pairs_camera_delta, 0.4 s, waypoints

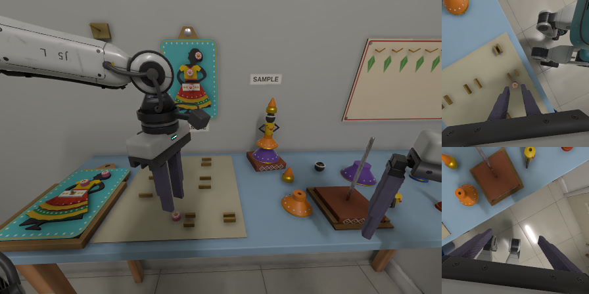R 294 149 242, 0 90 44, 81 26 -53, 128. L -106 116 385, 1 90 44, -31 42 -85, 32. Base. Head 36 26. Camera 334, 0 -90 -44

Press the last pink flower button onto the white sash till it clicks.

R: position x=+0 y=+0 z=+0 | L: position x=+0 y=+12 z=+7 rotation rx=+0.0 ry=+0.1 rz=-0.1 | base forward=+0 left=+0 turn_left=+0.0
